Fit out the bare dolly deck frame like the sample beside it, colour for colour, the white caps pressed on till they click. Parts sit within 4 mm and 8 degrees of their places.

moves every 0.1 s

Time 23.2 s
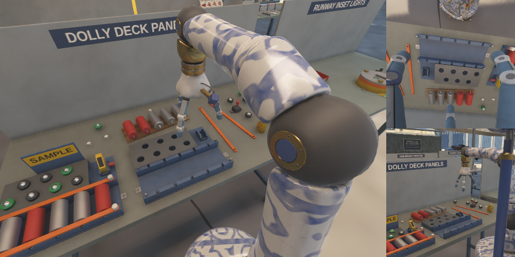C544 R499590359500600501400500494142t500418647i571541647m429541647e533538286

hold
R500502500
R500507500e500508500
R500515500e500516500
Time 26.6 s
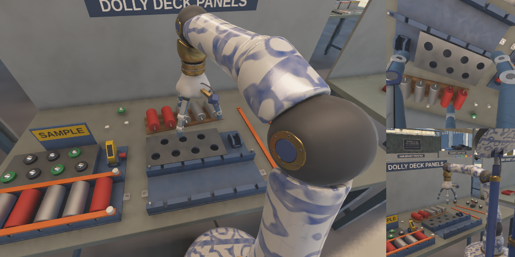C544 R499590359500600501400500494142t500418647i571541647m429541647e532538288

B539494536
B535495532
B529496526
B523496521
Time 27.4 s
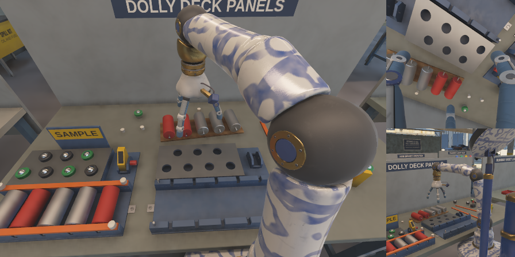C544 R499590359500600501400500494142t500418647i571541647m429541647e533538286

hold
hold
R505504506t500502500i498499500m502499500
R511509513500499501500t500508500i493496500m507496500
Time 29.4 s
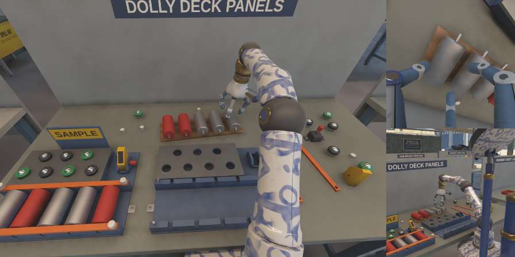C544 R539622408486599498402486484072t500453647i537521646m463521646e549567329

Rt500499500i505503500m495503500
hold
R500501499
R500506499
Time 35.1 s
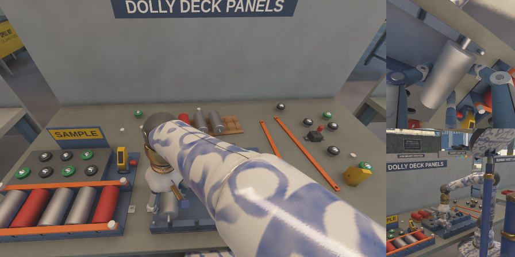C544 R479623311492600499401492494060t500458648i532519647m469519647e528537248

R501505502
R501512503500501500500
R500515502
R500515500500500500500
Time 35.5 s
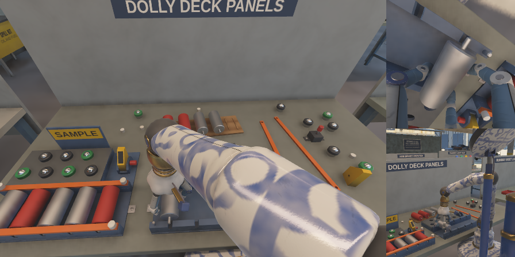C544 R479628312491600499401491494060t500458648i532519647m469519647e528536251

R501513500
R501511500
R500508500
R500506500
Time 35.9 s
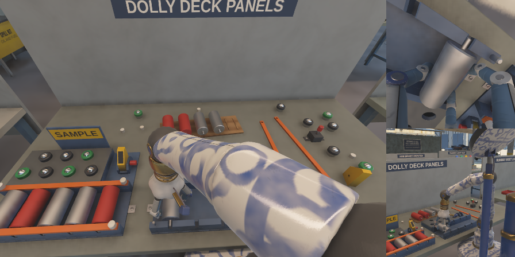C544 R479633312491600499401491494060t500458648i532519647m469519647e529536254

R500503500
hold
hold
R500500500t500509499i501500500m498500500
Rt500503500i501500500m499500500
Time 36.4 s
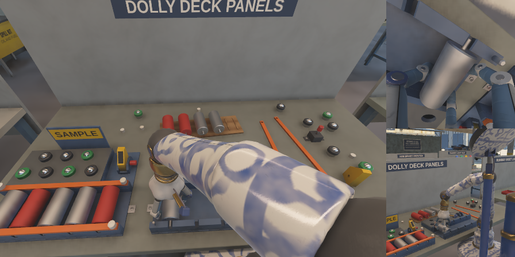C544 R479634312491600499401491494062t500459648i532520647m469520647e528536255

R500500500t500499500
Rt500498500i501499500m499499500
Rt500498500i502500500m498500500
Rt500498500i503501500m497501500
Rt500497500i504501500m496501500
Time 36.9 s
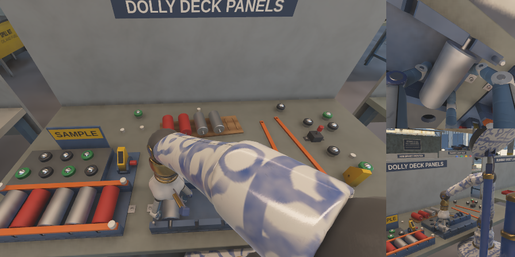C544 R479634312492600499401491494065t500456648i534520647m468520647e528536255

Ri502501500m496501500
Rt500500499m496501500
Rt500501500m495501500
Rt500501500
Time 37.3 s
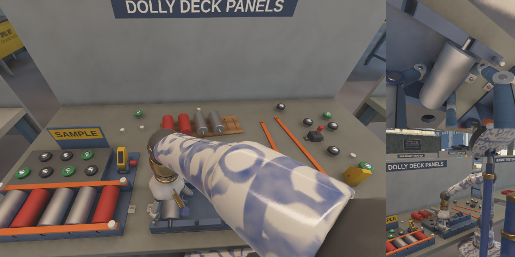C544 R479634312491600499401491494068t500455648i536521647m467521646e528536255

hold
Rm495501500
R500499501m494502500
R500490501
R500479501
R500471500m495501501
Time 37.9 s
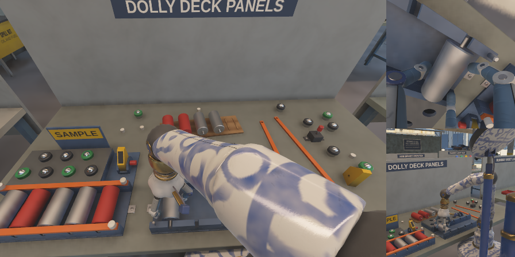C544 R479630312491600500401491494071t500455648i536521647m463522646e529536252

R500469501i501501500
R499474508t500502499m501499500
R498480518500499499500i501500500m503499500
R496487534500499498500t500502499
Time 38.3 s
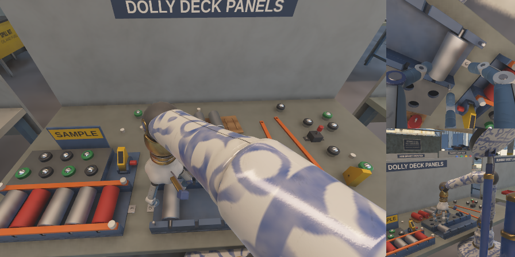C544 R479618316492600500401492494071t500456647i537522647m462522647e529536252

R493492548500498498500
R492496557500498498500
R492499558501498497500
R491502558502498497500
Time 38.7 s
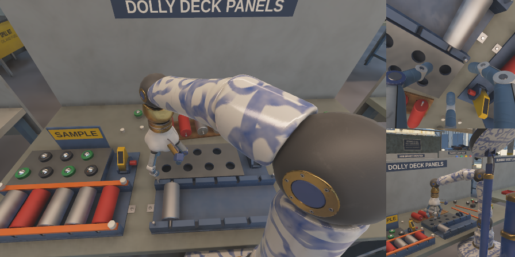C544 R476616339496600499401496491069t500457647i537521647m463522647e531537280

R491505558501498498500
R492507558501498498500e496525561
R492508559502497497500
R491508559502497497500
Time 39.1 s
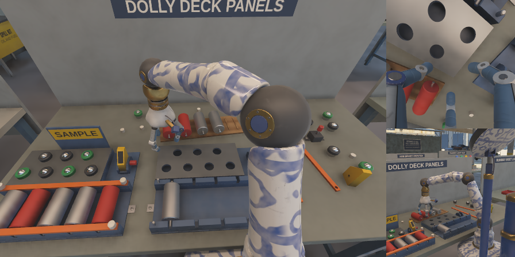C544 R472618364500600499401500487069t500457647i537521647m463522647e528547307

R491508558502498497500
R491508558502498498500
R492508556501498498500
R493507542501498498500
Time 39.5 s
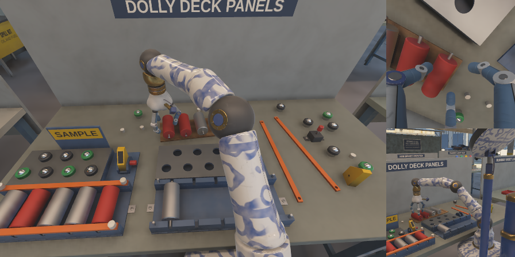C544 R469621386503600500401503485069t500457647i537521647m463522647e517566326

R495506527
R498502513502499499500
hold
hold
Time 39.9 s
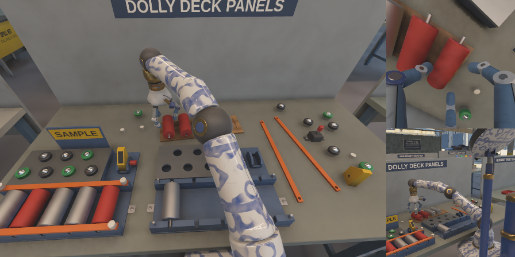C544 R468623396505600501402505483069t500457647i537521647m463522647e511575330

hold
R500506499t500498500i502501500m498501500
R501513498500501500500t500495500i505503500m495502500
R501518499
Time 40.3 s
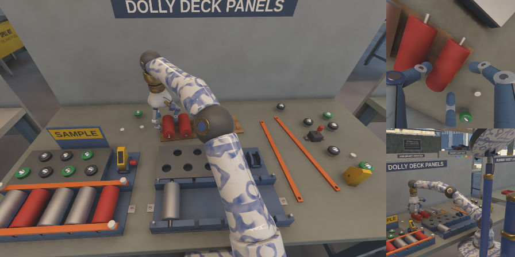C544 R468625396505600501402505483071t500456647i538522647m462522647e512574330

R500519499
R500518500
R500514500
R500509500
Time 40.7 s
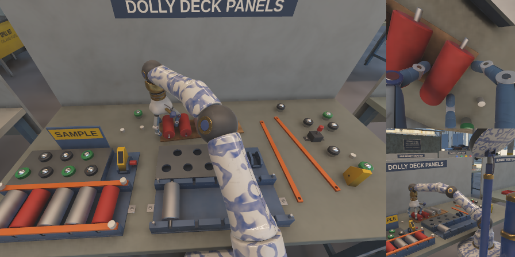C544 R468633396505600501401505484079t500453647i541524647m459524647e514574331

hold
R500501500
R500500500
hold
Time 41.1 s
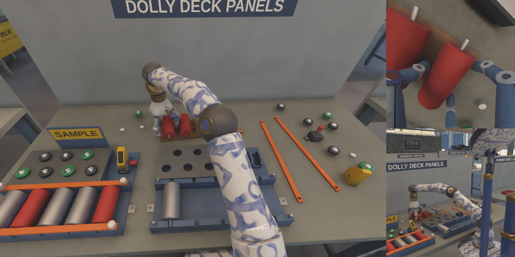C544 R468635396505600501401505484079t500453647i541524647m459524647e514574331

hold
hold
Rt500511500i492495500m508495500
hold
Rt500511500i493496500m507496500
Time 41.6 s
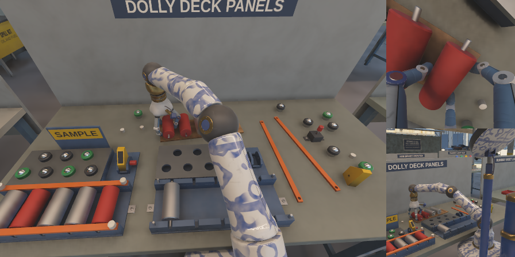C544 R468634396505600501401505484066t500459647i535520647m465520647e514574331

Rt500512499
Rt500513498i496498499m505498499
Rt500515496i494496498m506496498
Rt500516496i493494498m507495498
Rt500517495i492492498m507493498
Ri493491498m507491498
Rt500517495i494489498m506490498
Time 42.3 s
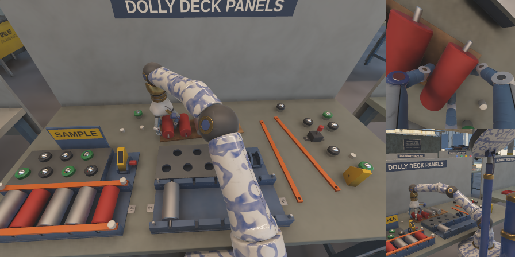C544 R468634396506600501401506484061t500462647i533520647m467520647e514574331

hold
hold
R498492499
R498483499
R500477500m500498500
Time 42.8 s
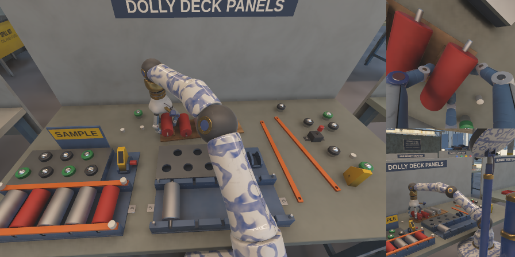C544 R468631396505600501401505484061t500462647i533520647m467520647e513573331

R501475499m500496500
R503478493m501494500
R506482485m502490499
R511485472500501502500i494488498m504489498
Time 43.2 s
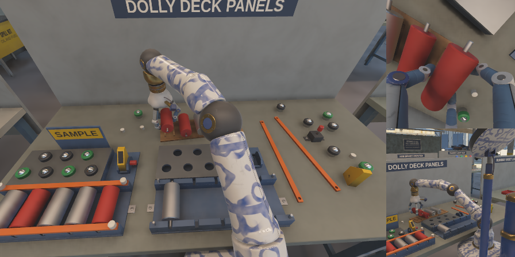C544 R469622391505600501401505484061t500463647i533521647m466522647e515569328

R515488460i495490498m504489498
R518490451500502502500e534457463
R518493448499502503500
R519494447499502503500
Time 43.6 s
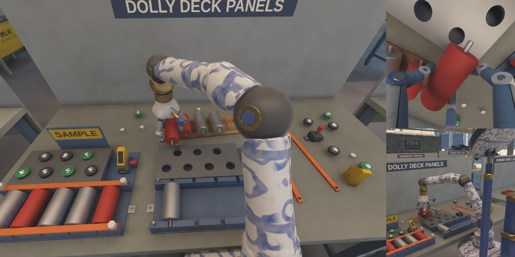C544 R477619371501600502401501487061t500463647i533521647m467521647e529551312

R519495447499502502500
R519497448499502502500
R519498448498502503500
R519499447
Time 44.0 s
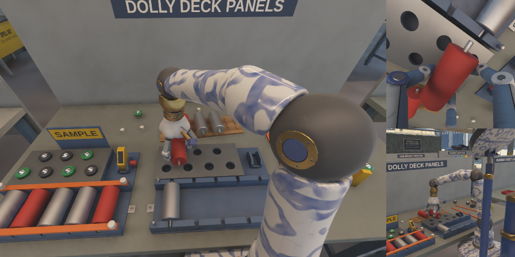C544 R485619348497600501401497490061t500463647i533521647m467521647e534538287

R519500448499502502500
R518500448499502502500
R518500448498501502500
R518501451498501502500
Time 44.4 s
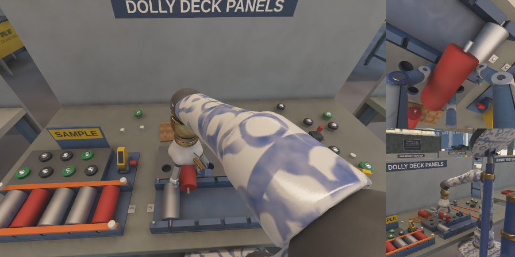C544 R492620328494600501400494492061t500463647i533521647m467521647e527536256

R516502455499502502500
R512503466499501502500
R507503479
R504504491
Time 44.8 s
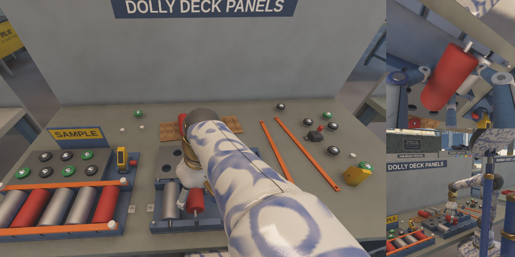C544 R498622313491600501401491494061t500463647i533521647m467521647e524540238

R501504497
R500502499
hold
R500499500
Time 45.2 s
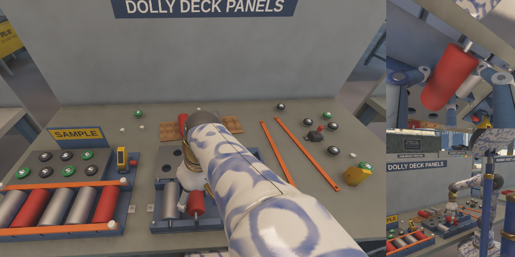C544 R498623313491600500401491494061t500463647i533521647m467521647e524540237

hold
R500500500
R501506500
R501512500
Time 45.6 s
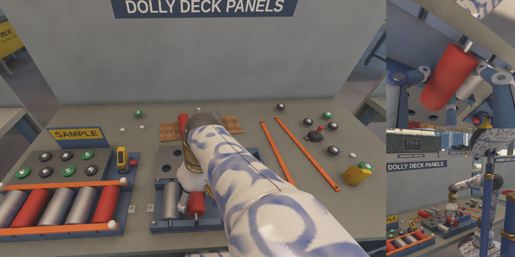C544 R498625313491600500401491494061t500463647i533521647m467521647e524539238

R501515499
R501515499
R501513500
R500511500
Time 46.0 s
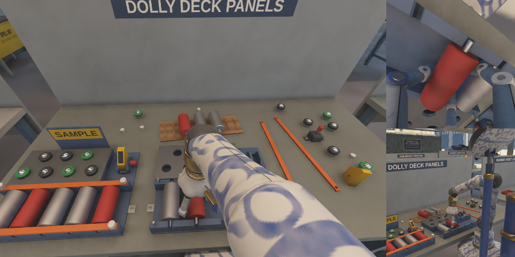C544 R498631313491600500401491494061t500463647i533521647m467521647e525539241

R500509499
R500506500
R500503500
hold
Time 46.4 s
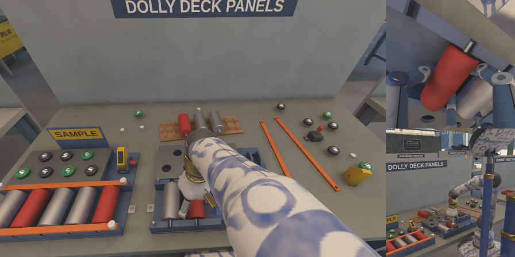C544 R498635313491600500401491494061t500463647i533521647m467521647e525538243

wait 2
R500500500t500508498i498495499m500499500
R500501500t500499500i499500500m500500501
Ri501500500m499500500
Rt500499500i502500500m498500500
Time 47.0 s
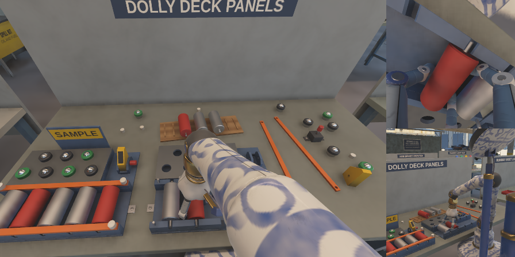C544 R498635313491600500401491494064t500461647i533522647m466522648e525538243

Rt500499500i503501500
Rt500498500i503501500m497501500
Rt500497500i503501500m497501500
Rt500498500
